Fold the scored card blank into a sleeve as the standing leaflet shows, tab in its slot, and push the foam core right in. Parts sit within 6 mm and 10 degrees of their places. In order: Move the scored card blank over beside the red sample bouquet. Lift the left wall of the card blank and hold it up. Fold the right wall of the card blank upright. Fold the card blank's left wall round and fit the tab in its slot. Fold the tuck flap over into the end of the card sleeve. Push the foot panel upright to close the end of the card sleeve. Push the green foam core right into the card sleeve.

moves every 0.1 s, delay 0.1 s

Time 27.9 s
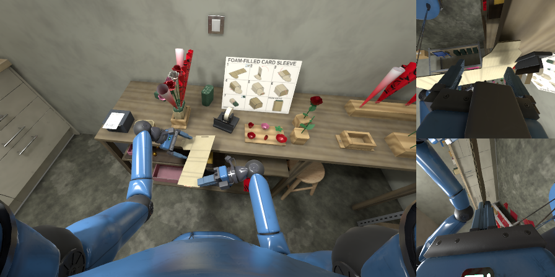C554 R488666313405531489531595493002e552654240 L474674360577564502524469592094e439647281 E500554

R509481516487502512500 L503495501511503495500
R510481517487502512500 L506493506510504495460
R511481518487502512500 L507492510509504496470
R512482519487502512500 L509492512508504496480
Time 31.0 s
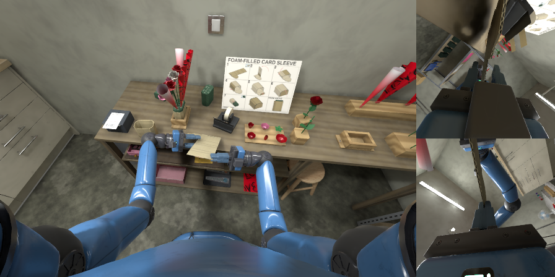C554 R501648333402482495487585449002e552653256 L488668367595527515514418556034e440647279 E500554

hold
hold
hold
hold
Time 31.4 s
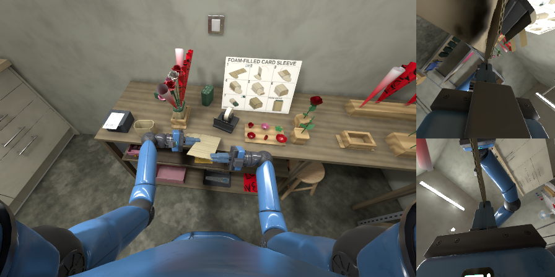C554 R501648333402482495487585449002e552653256 L488668367595527515514418556002e440647279 E500554

hold
R500499501492500502500 L500500500
R500499502484500504500 L500501500499500500500
R501499503482500504500 L500502500
R501499504482500504500 L501503500498500500500
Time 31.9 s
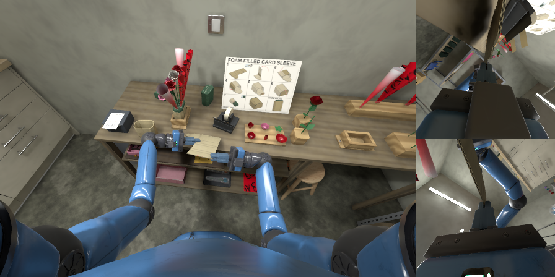C554 R501647334403477499483574434002e552653255 L488669367595527515514419556002e440647279 E500554

R502499505481500504500 L501504501497500501500
R502498506481500505500 L500504501497500501500
R502497507481500505500 L500503500496500501500
R502495507481500504500 L500503500495500501500
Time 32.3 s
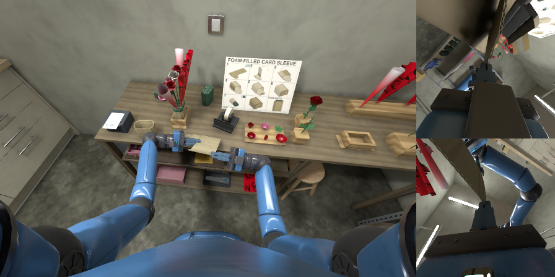C554 R502647336404471505479554418002e552653254 L488671367595529514515421560002e440647280 E500554

R502494508481500504500 L500502499495500501500
R502493509481500505500 L500501499495500501500
R502493510481500505500 L500501500494500502500
R503493511481500504500 L500502499494500502500
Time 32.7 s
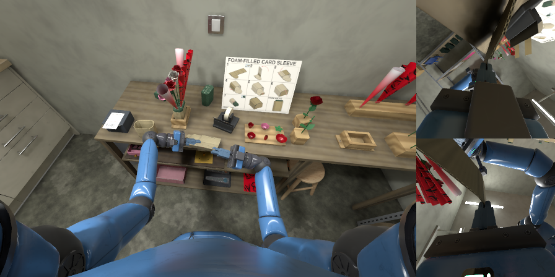C554 R503644341407466516476523406002e552653252 L488672367594532511517427566002e440646282 E500554

R503494513481500504500 L500503499493499502500
R503495514481500504500 L499503499493499502500
R503496514481500504500 L500503499493500502500
R504498515481500504500 L500504499492500502500
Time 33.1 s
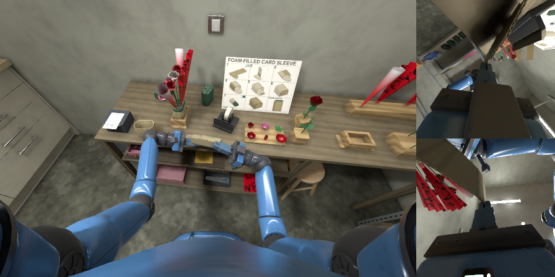C554 R504641346409466524476497403002e552653252 L488673367593535508518434573002e440646282 E500554

R504499515482501504500 L500504499492500502500
R504501515482501504500 L500503499492500502500
R504503515482500504500 L500503499492500502500
R503504515482500504500 L500503499491500502500
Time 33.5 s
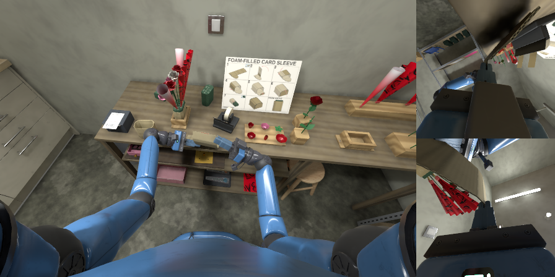C554 R506641353412467535477465409002e552653253 L488675366592539503520445581002e440645285 E500554

R503506514482500504500 L500503499491500502500
R502507513482500504500 L500503499492500502500
R502508512482500503500 L500502499492500501500
R502509511482500503500 L501502500491500501500
